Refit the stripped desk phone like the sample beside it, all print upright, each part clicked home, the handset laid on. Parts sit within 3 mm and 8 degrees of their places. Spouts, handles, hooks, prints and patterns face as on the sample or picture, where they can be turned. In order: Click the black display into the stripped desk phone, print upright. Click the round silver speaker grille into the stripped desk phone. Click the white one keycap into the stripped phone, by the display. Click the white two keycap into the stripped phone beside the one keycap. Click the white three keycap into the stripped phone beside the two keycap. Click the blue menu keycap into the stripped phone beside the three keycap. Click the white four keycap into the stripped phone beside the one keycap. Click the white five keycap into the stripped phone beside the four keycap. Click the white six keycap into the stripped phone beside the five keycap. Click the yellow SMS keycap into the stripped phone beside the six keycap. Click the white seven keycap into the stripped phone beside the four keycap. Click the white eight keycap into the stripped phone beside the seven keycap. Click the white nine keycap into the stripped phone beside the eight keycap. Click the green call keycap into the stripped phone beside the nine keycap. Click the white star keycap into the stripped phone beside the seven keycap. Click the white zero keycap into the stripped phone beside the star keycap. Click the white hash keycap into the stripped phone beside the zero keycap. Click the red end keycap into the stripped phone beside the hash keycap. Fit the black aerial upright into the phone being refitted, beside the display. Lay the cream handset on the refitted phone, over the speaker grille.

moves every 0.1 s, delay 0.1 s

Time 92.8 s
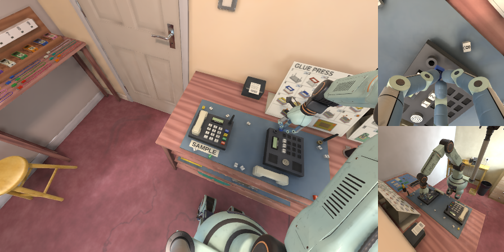C561 R620655333499600500596501472006t500489647i508505647m490506647e583536277

R511508493500505500500
R503504498
hold
hold
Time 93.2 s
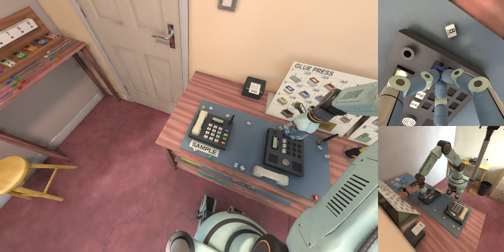C561 R627659329499600500593501463006t500489647i508505647m490506647e587538276

hold
R499502501500499499500
R498505502
R498506502500499499500
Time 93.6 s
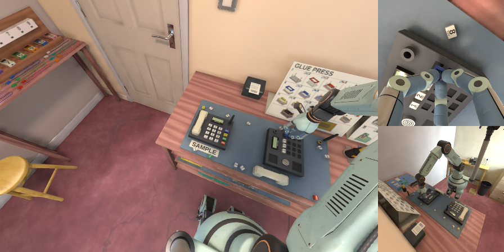C561 R627660329500600500593500464006t500489647i508505647m490506647e587538277

R500505501
R500505500
R500506500
R500510500
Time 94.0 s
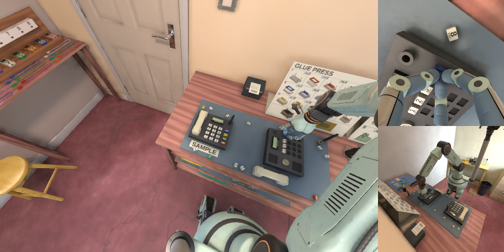C561 R627662330501600500593499464006t500489647i508505647m490506647e587540278

R500514500
R500515500
hold
R500508500
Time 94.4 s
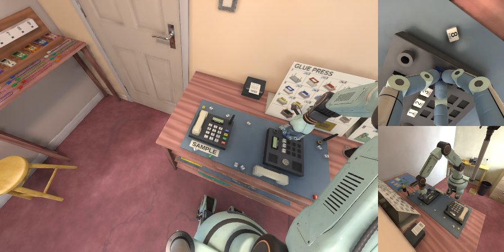C561 R627663330501600501593499464006t500489646i508506647m490506647e588541279

R500501500
R500499500
hold
hold
R500496501t500507497i490494494m510494494
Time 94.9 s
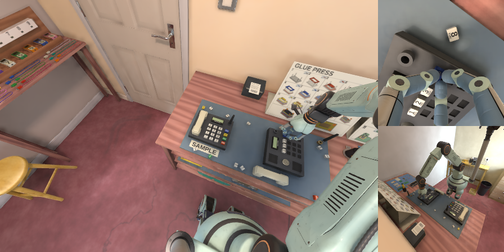C561 R627663329501600500593499464006t500489646i508505647m490506647e587540278

R499493501t500499498i499499497m501499497
R495488503500499500500t500490500i510505499m492505499
R487485507500497500500t500487500i513507500m488507500
R473489514500495500500m488507501
